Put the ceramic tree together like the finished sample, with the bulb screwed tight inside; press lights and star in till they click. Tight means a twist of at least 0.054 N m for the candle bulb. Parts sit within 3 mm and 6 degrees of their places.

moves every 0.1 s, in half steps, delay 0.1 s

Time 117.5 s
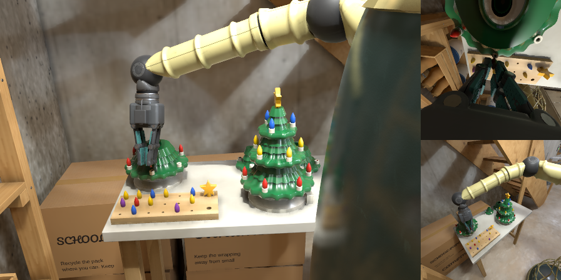C521 R452595469493595470598500479011e564508444

R500500500
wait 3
R501502498
R501506498
R503510499
R501512498
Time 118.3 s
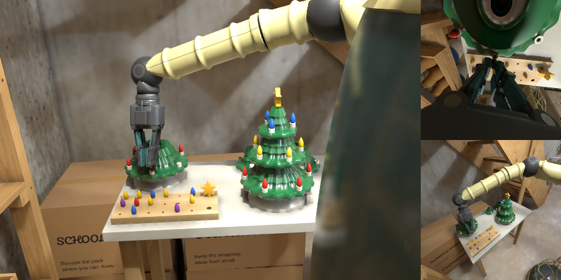C521 R453597469493595470598500479011e565509444

R500512500
R500510500
R500510500
R500512500
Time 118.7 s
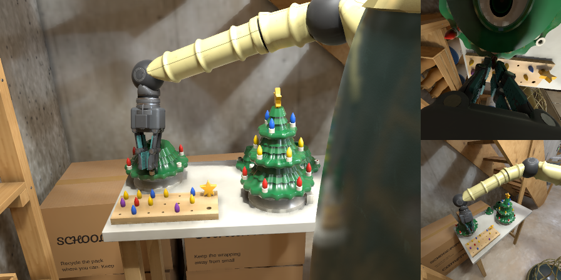C521 R453599469493595470598500479011e564510444

R500516500
R500518500
R500516500
hold
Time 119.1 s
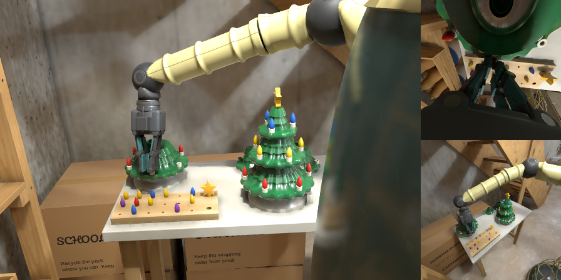C521 R453600469493595470598500479011e564511444

hold
R501504498
R500500500500500500510
R500500500498500499508
hold
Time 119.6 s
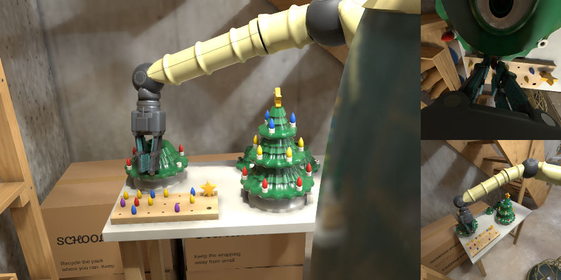C521 R453601469493595470598500479015e564511444

hold
R501496498
R501484498
R499470497
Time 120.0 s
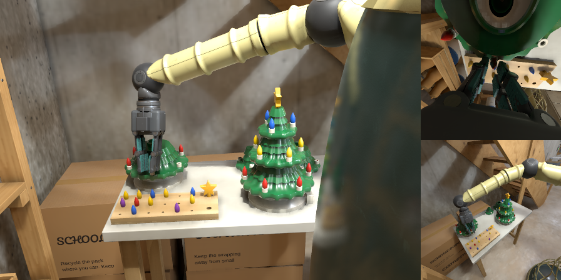C521 R453600469494595469598500479019e564511444

R496456488500496500500
R490452472500492500500
R482468446500486500500e494480494
R476494425500480500500e485492493
